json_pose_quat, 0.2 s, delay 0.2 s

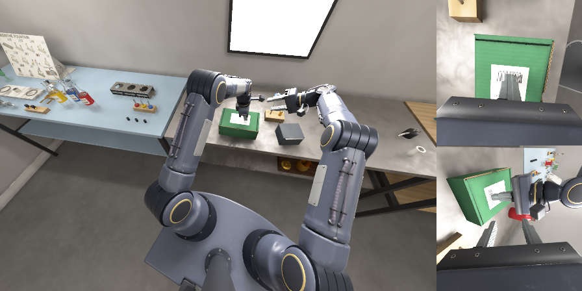R 671 30 222, 0 86 -52, -12 51 85, 50. L 644 139 100, 15 -18 -97, -97 -24 -10, 0. Base. Head 25 57. Camera 38 30 733, 49 23 -84, 43 -90 0
{"right": {"position": [0.671, 0.030, 0.222], "rotation": [0.032, -0.054, 0.869, 0.491], "gripper": 0.050}, "left": {"position": [0.644, 0.139, 0.100], "rotation": [0.024, 0.778, -0.618, 0.113], "gripper": 0.000}, "base": [0.000, 0.000, 0.000], "head": [0.441, 0.999]}

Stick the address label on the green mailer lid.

{"right": {"position": [0.670, 0.031, 0.223]}, "left": {"position": [0.630, 0.194, 0.109], "rotation": [0.024, 0.778, -0.618, 0.114]}}
